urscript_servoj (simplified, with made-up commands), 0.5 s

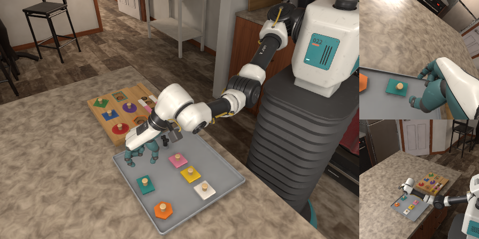R joints 59 -9 52 -28 -80 37, 696 -197 88, 0 0 -100, 84 -54 0, 27, tips 15 18 124, 15 76 125, 6 44 74, -10 40 66, -22 39 60. Torso joints 376. Base. Camera 961 235 662, -53 -55 -64, -71 70 -1
servoj([1.0227, -0.1630, 0.9141, -0.4917, -1.4017, 0.6429])
rq_move(183)
set_thumb([0.015, 0.018, 0.124])
set_index([0.015, 0.076, 0.125])
set_middle([0.006, 0.044, 0.074])
set_ring([-0.010, 0.040, 0.066])
set_little([-0.022, 0.039, 0.060])
set_torso([0.376])
set_base([0.000, 0.000, 0.0000])

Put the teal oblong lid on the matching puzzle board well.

servoj([1.0469, -0.1863, 0.7409, -0.5262, -1.2806, 0.7340])
set_ring([-0.010, 0.040, 0.065])
set_little([-0.021, 0.039, 0.060])
set_base([0.000, 0.000, 0.0002])
